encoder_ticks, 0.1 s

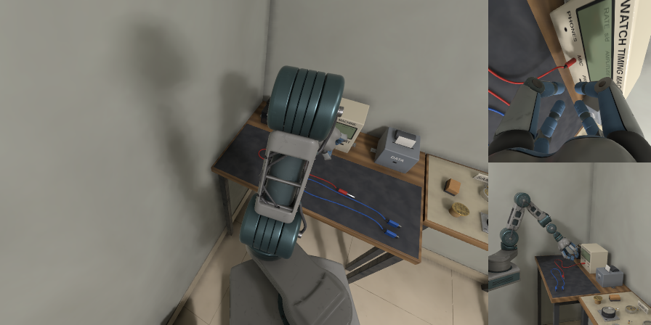R joints -36 57 13 130 20 0 70, 563 -172 909, 40 -53 -75, -25 -85 47, 32, tips 0 -26 157, 26 0 158, 0 26 158, -25 0 158. Torso joints 548. Base. Camera 15 161 1513, 61 -2 -79, -3 -100 0
1638,2702,2199,3522,2278,2047,2842,32,0,-26,157,26,0,158,0,26,158,-25,0,158,548,0,0,2048

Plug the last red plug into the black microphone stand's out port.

1616,2694,2200,3493,2342,2140,2927,32,0,-25,157,25,0,157,0,26,158,-26,0,158,548,0,0,2048
